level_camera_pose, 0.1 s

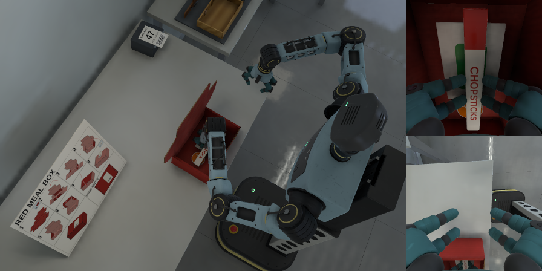R 389 1463 834, 0 100 0, 86 0 -51, 47, tips 19 -32 116, 19 32 116, -19 32 116, -19 -32 116. L 193 1569 585, 0 100 0, 86 0 -51, 21, tips 19 18 108, 19 -19 108, -19 -19 108, -19 18 109. Base. Camera 1594, 10 92 37, 99 -11 0
R597866458500600500586500449047t500500500i500500500m500500500r500500500 L548892396500600500586500449021t500500500i500500500m500500500r500500500 B500500500

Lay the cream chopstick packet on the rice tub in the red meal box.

R595864458500600499586500449047i500498499m500499499r500501499 L548892396500600500586500449006t500498499i500504497m500504497r500496497
